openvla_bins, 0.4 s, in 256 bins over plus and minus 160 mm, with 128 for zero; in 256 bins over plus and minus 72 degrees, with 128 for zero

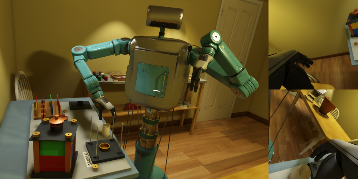R -155 172 1077, -12 95 29, 90 23 -38, 64, tips 15 8 124, 24 86 125, 7 86 126. L 264 -18 832, -11 95 29, 42 -22 88, 96, tips 15 12 123, 21 -106 124, 4 -106 125. Base. Camera 1384, 11 -95 -29

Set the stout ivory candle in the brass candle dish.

125 151 135 128 128 128 107 128 140 128 128 118 128 128 118 128 128 128 128 128 128 128 255 128 128 128 128 128 128 128 128 128 128 128 128
